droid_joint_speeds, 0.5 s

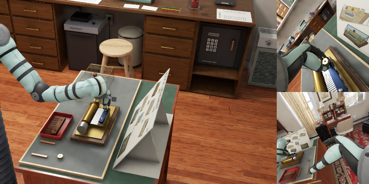R joints 18 71 -14 132 -110 38 -115, 412 -136 1079, -5 91 -41, 99 0 -10, 81, tips 13 -10 103, 18 89 104, 3 90 105. L joints 44 10 27 78 16 -152 143, 491 465 900, 1 0 -100, 43 -90 0, 21, tips 12 -22 104, 18 -55 106, 4 -56 106. Torso joints 274. Base. Camera 1328 -485 1894, -46 67 -58, 80 59 4

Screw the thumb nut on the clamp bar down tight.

[0.00, 0.00, 0.00, 0.00, 0.00, 0.00, 0.00, 0.00, 0.000, 0.000, 0.000, 0.000, 0.000, 0.000, 0.000, 0.000, 0.000, -0.26, 0.16, -0.29, 0.32, 0.25, 0.23, -0.55, 0.97, 0.002, -0.008, -0.002, -0.001, 0.012, -0.003, 0.000, 0.005, -0.002, 0.000, 0.000, 0.000, 0.000]
